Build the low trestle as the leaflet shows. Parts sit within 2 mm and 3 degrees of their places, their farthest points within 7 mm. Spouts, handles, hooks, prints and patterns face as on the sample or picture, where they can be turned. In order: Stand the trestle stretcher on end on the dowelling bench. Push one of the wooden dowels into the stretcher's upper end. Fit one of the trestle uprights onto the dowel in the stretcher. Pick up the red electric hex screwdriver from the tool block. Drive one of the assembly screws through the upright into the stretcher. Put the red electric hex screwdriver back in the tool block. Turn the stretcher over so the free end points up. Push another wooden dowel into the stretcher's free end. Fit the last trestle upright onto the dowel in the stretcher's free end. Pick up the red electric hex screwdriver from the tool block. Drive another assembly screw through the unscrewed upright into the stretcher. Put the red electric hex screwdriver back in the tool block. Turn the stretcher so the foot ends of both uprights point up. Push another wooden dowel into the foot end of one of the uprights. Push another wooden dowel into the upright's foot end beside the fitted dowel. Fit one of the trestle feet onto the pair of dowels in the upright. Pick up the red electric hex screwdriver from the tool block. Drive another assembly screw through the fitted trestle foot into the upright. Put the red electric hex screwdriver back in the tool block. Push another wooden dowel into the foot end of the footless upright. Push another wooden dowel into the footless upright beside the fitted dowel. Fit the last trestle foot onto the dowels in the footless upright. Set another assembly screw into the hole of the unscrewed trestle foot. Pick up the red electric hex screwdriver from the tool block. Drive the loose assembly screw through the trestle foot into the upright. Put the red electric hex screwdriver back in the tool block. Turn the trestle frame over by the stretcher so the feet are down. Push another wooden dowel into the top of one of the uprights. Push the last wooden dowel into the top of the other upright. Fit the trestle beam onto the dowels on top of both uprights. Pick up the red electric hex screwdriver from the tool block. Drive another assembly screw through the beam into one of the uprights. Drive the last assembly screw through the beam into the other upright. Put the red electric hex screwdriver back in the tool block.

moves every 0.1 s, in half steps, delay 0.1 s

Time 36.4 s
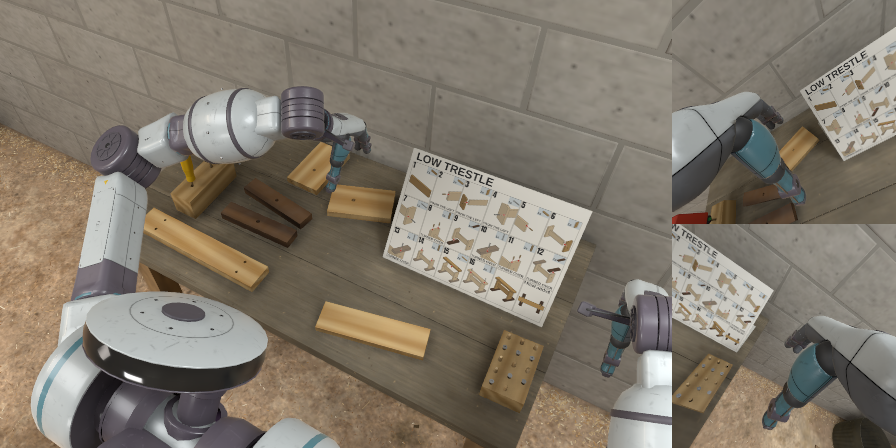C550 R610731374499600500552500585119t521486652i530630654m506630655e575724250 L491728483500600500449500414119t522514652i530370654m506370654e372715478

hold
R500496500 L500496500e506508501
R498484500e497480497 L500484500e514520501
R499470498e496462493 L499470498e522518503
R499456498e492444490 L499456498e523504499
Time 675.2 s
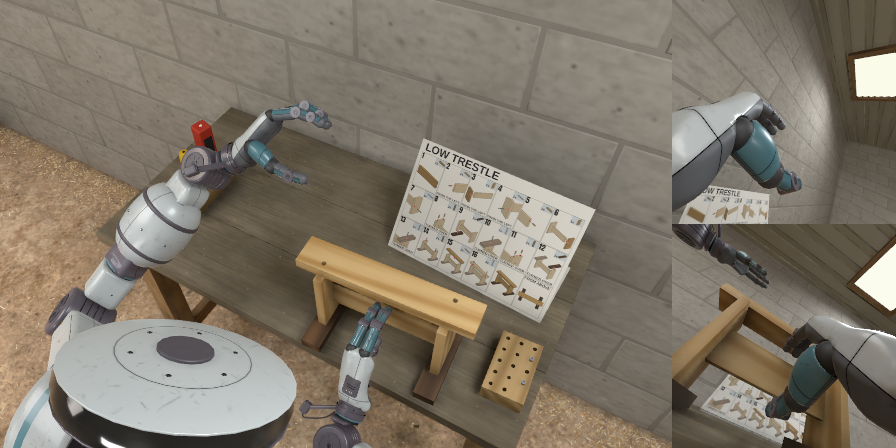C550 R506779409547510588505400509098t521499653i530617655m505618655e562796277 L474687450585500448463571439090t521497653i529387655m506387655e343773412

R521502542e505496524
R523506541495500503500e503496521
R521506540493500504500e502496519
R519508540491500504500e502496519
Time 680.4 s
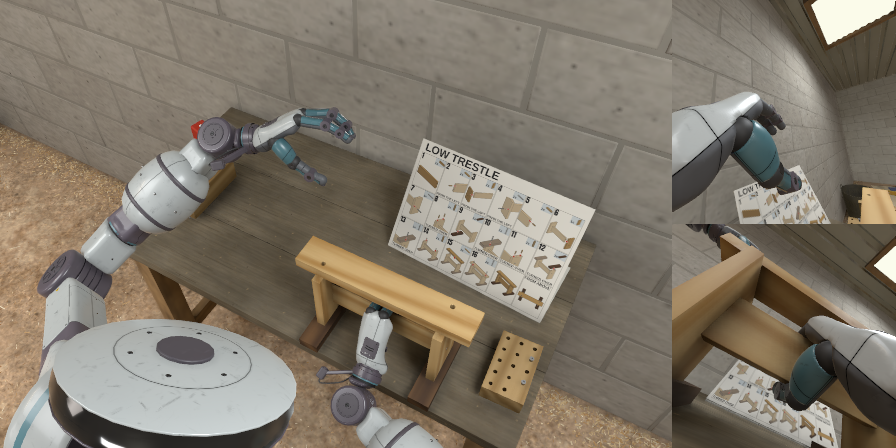C550 R515780427546520587509402518023t522529650i529579650m505565651e563795286 L484706466582545464447583482090t521497653i529387655m506387655e343750426

L484542558541500518500e489440522
L475540562543500517500e487436520
L466540566543502517500e484438515
Rt502541487i500486497 L455536569543502519500e483436512
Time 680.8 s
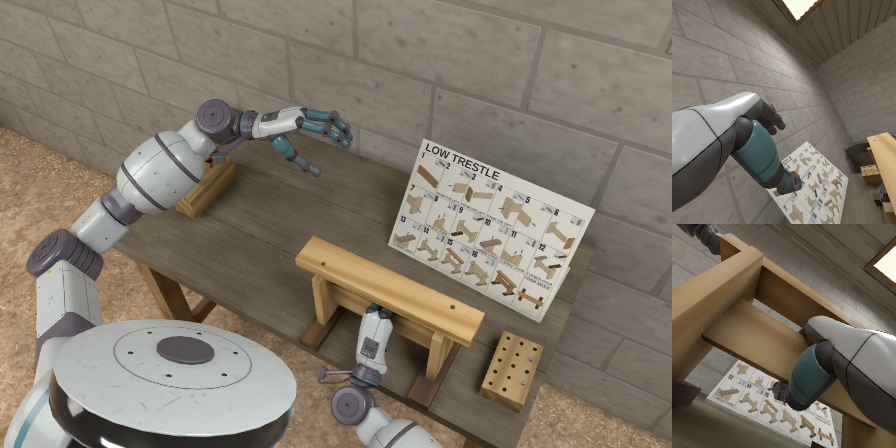C550 R515780427546520587509402518023t522529650i529579650m505565651e563795286 L478717482574565484436576511090t521497653i529387655m506387655e340738430

L444534571543502519500e480438507
L435528573543504517500e482440506
L425524574541504516500e479444501
L417522573539504518500e476440498
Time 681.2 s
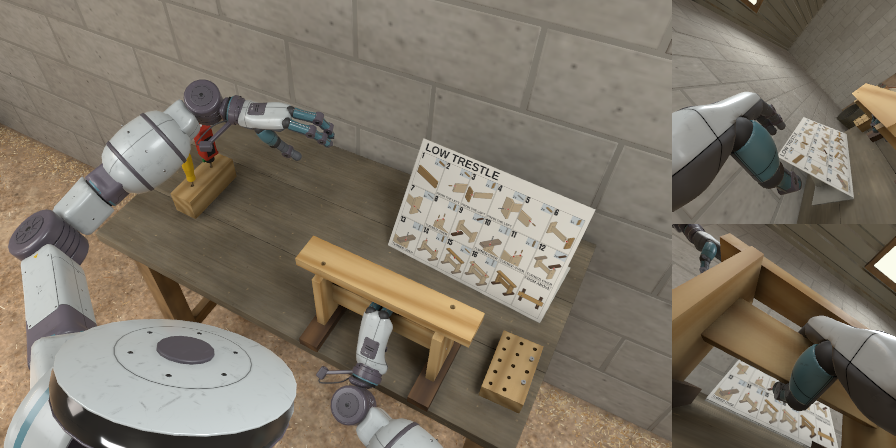C550 R515780427546520587510402517023t522529650i529579650m505565651e563795286 L464725498566575505429560535090t521497653i529387655m506387655e336725431

L409518571537504517500e476444496
L404512567536506515500e479452495
L399510562534506514500e477454492
L396506557532506514500e476456490
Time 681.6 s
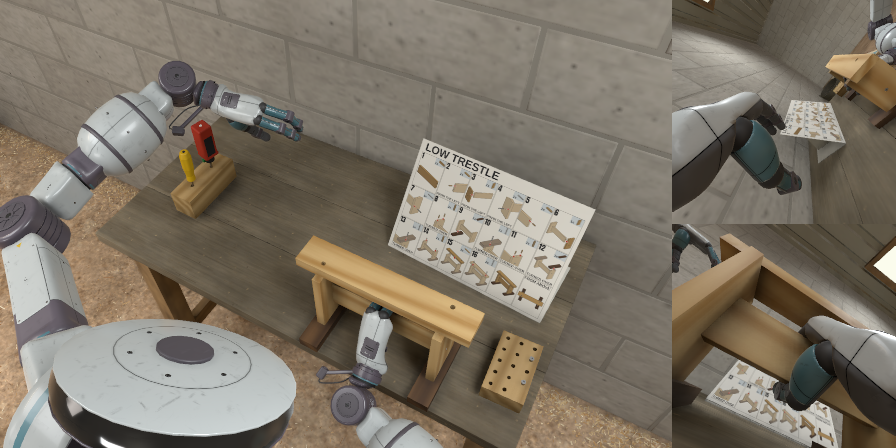C550 R515780427546520587510402517023t522529650i529580650m505565651e563795286 L445728512559578521425543551090t521497653i529387655m506387655e331715430

L395502553530506513500e476460488
L394502547528506513500e478464489
L398500539524506512500e479468487
L401498534522506511500e479472485
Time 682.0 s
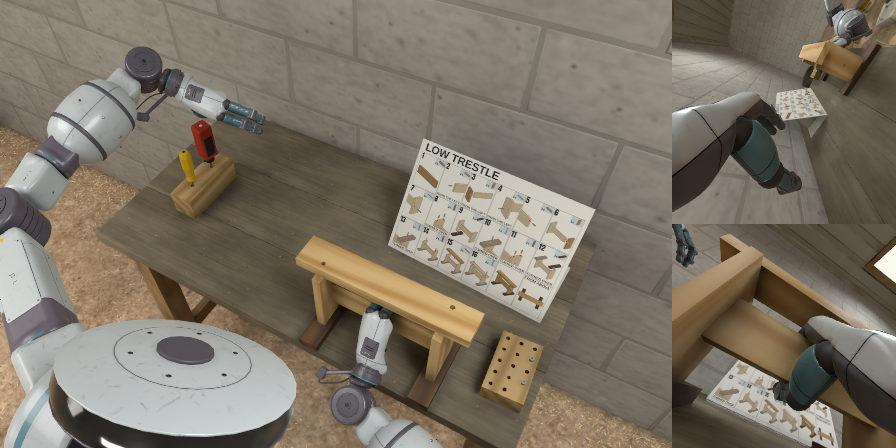C550 R515780427546520587510402518023t522529650i529579650m505565651e563795286 L421728524554576535426524562090t521497653i529387655m506387655e326707427

L405500527520506511500e479476485
L410498522517504508500e479478485
R500500500t502541486m502491496 L420498518515504506500e481482485
L428498516513504505500e486484490
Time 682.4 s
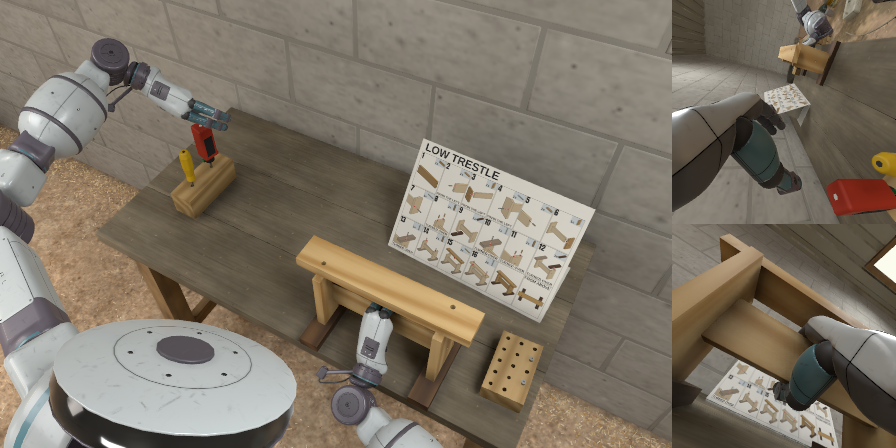C550 R515780427546520587510402518023t522529650i529579650m505565651e563795286 L401728530552573544427511568090t521497653i529387655m506387655e321702423

L438498512511504507500e490488491
L449498508509502506500e490492491
L457498506507502504500e490494489
L467500502505502503500e492496492
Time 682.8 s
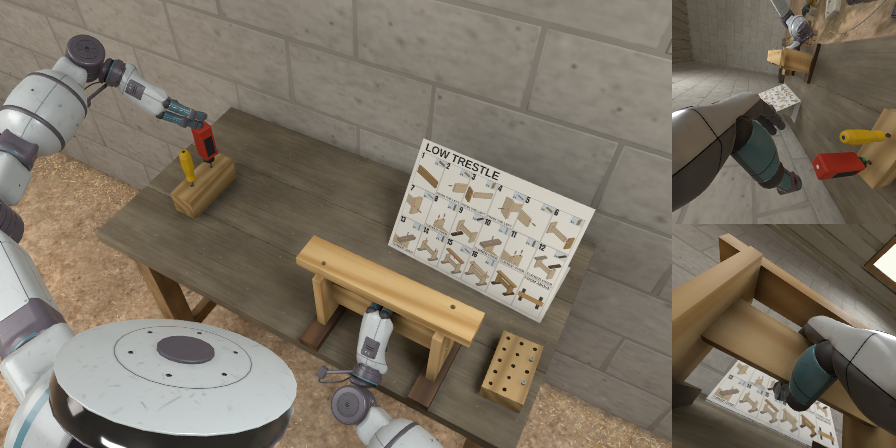C550 R515780427546520587510402517022t521530649i530579650m507565650e563795286 L388727532551571549429502570090t521497653i529387655m506387655e319700421

L477500501e495494497
L489500502502500500500
hold
hold
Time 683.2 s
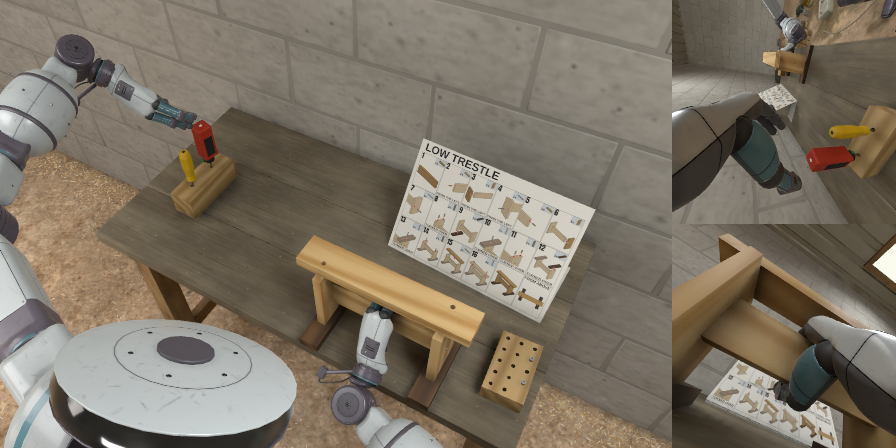C550 R515780427546520587510402517022t521530649i530579650m507565650e563795286 L384727533550570550430500571090t521497653i529387655m506387655e318700421

L502520500t500499500m500501500
Rt502540487m500492497 L503540503t500495500i500504500m500504500
L512560511t500492500i500508500m500508500
L520568519t500489500i500510500m500510500
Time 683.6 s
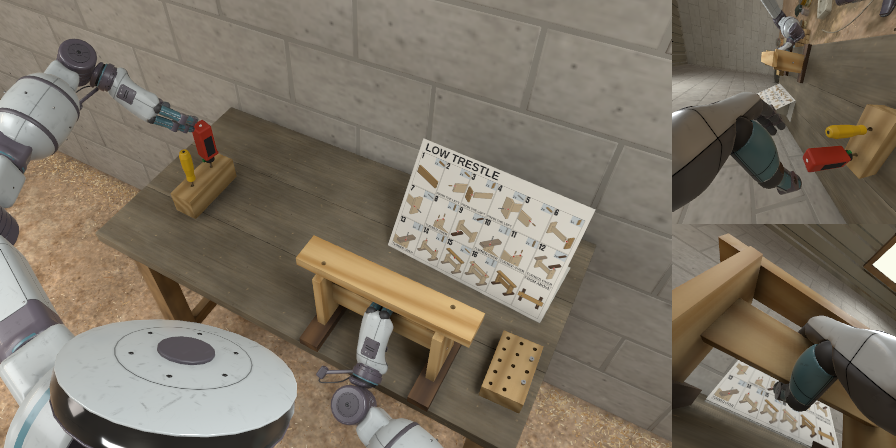C550 R515780427546520587510402517022t521530650i530579650m507565650e563795286 L384733533550570550430500571085t521495653i529389655m506389655e319702421

L520560519500500502500t500489500i500510500m500511500
L515540516t500496500i500502500m500502500
L509518506t501480498i500513499m500507499
L502504500t500501500i500502500m500503500
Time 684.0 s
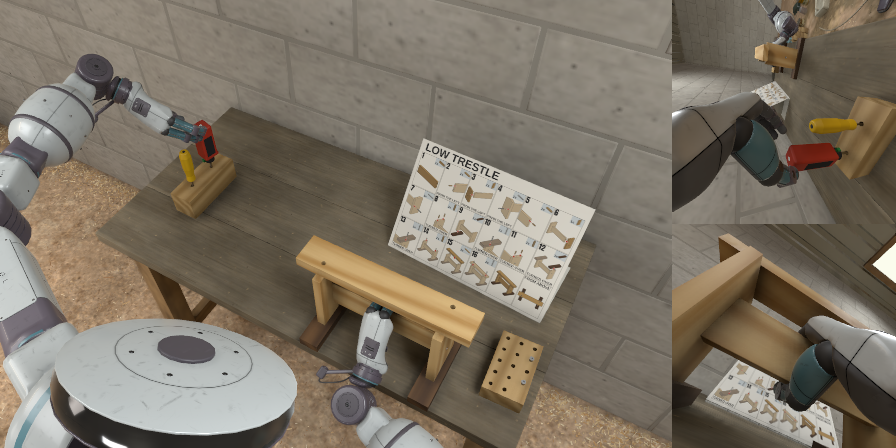C550 R515780427546520587510402517022t521530650i530579650m507565650e563795286 L388744537550571550430500571065t521484653i529399655m506399655e322705424

Lt500501500i500502500m500504500
Lt499505500
hold
hold
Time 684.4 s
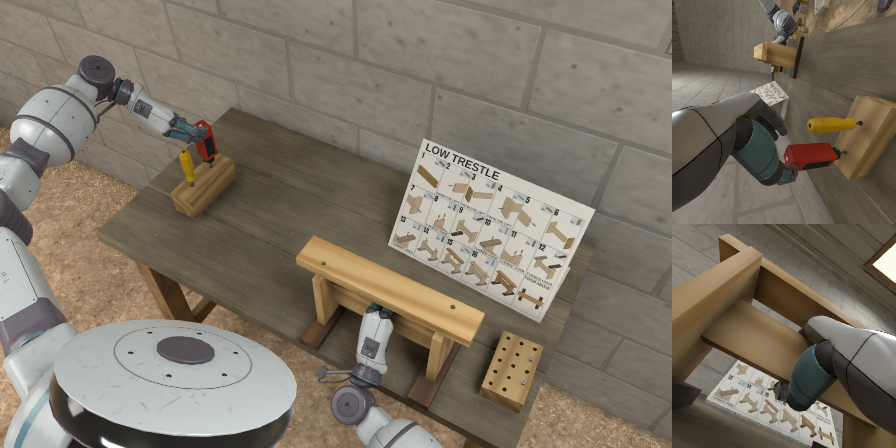C550 R515780427546520587510402517022t521530650i530579650m507565650e563795286 L388744537550571550430500571057t521481653i529403655m506403654e322705424

L500500500t500500501
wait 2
L503514505500498500500
L506528510500496500500
Rt503541487m500493498 L509538514500496500500e510504509
L512542517500496500500
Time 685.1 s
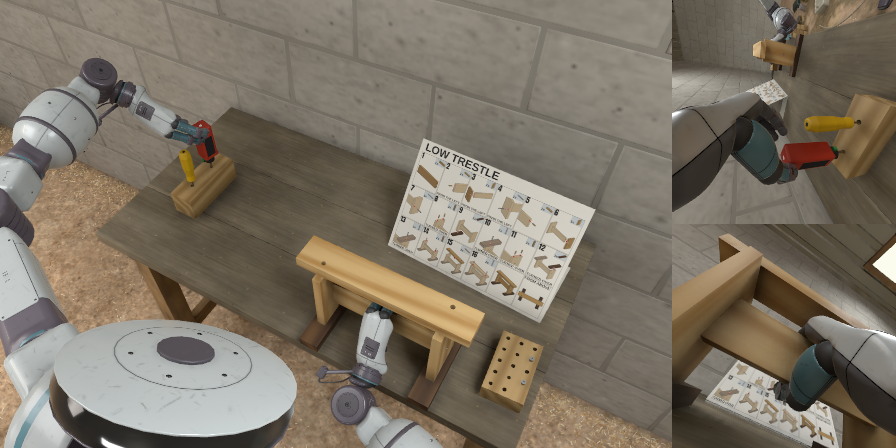C550 R515780427546520587510402517022t521530650i530579650m507565650e563795286 L389748538549571551428500570057t521481654i529403655m506403654e323706425

L516538518
L517536516
L515526516
L512520511
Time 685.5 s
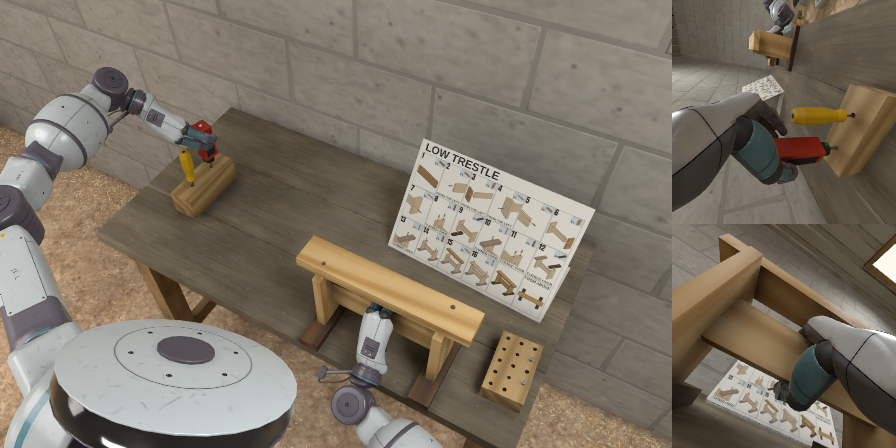C550 R515780427546520587510402517022t521530650i530579650m507566651e563795286 L392756542548571551427500569057t521481654i529403655m506403654e328708428

L507510506
hold
hold
Lt500498500i500502500m500502500
